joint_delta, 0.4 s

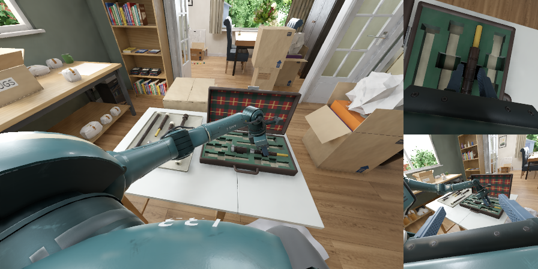R joints -21 37 58 128 -49 81 -48, 296 -319 341, 50 86 -7, 86 -50 6, 110. L joints 57 7 -51 56 -119 71 -36, 608 -3 56, 18 -45 -87, -93 -36 -1, 30. Torso joints 356. Base. Head 30 43. Camera 101 42 540, 63 37 -68, 50 -86 0

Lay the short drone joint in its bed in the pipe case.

L471616531690467548672513 E500500
